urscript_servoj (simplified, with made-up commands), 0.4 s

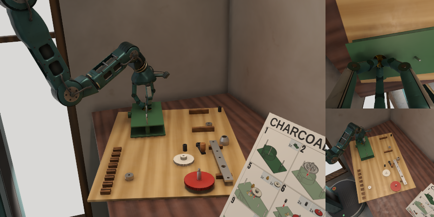R joints -20 11 107 13 -79 162, 468 167 79, 2 1 -100, -77 -64 -3, 11, tips 0 -14 152, 12 7 153, -12 7 152. Torso joints 757. Base. Camera 241 -1107 562, 21 91 -37, 97 -25 -5
servoj([-0.3450, 0.2005, 1.8679, 0.2331, -1.3782, 2.8249])
rq_move(236)
set_thumb([0.000, -0.014, 0.152])
set_index([0.012, 0.007, 0.153])
set_middle([-0.012, 0.007, 0.152])
set_torso([0.757])
set_base([0.000, 0.000, 0.0000])

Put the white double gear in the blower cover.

servoj([-0.3450, 0.2071, 1.8867, 0.2321, -1.4026, 2.8308])
rq_move(204)
set_thumb([0.000, -0.023, 0.153])
set_index([0.021, 0.011, 0.153])
set_middle([-0.020, 0.012, 0.152])
set_base([0.000, 0.000, 0.0001])
